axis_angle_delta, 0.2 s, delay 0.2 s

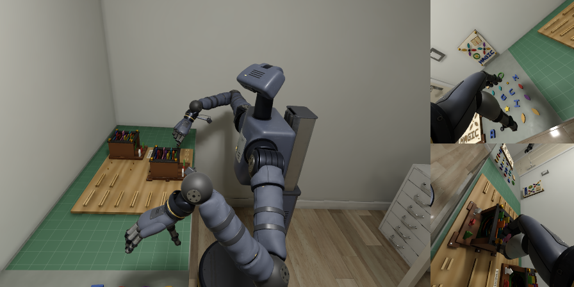R 408 -260 164, 36 -6 -93, 25 97 3, 3, tips 15 35 124, 15 61 125, 7 45 64, -10 42 57, -22 41 52. L 407 455 246, 0 0 -100, -100 0 0, 96, tips 15 12 123, 21 -106 124, 4 -106 125, -13 -107 122, -28 -104 102. Base. Camera 306 902 784, -7 -88 -46, -100 4 7

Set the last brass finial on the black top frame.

right position: 0.1 0.0 -0.4; gripper: 0.0; thumb: 0.1 0.6 -0.1; index: 0.1 -0.5 -0.1; middle: 0.0 0.0 0.0; ring: 0.0 0.0 0.0; little: 0.0 0.0 0.0
left position: 0.0 0.0 0.0
base: 0.0 0.0 0.0
